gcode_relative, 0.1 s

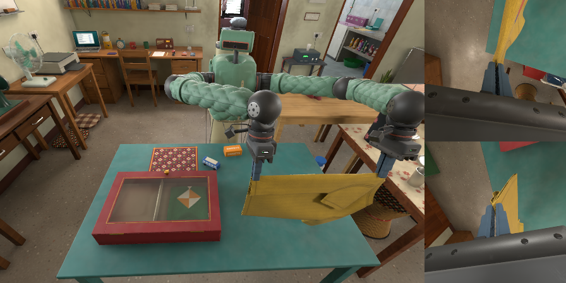R 1043 -74 358, 26 0 -97, -97 1 -26, 5. L 1044 324 359, 26 0 -96, -96 0 -26, 3. Base. Camera 1438 -239 813, -77 6 -63, 5 100 3

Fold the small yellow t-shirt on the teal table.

T1 G91 G1 X0.0 Y0.0 Z0.0 A0.0 B0.0 C0.0 S6.3
T2 G91 G1 X0.0 Y0.0 Z0.0 A0.0 B0.0 C0.0 S0.0
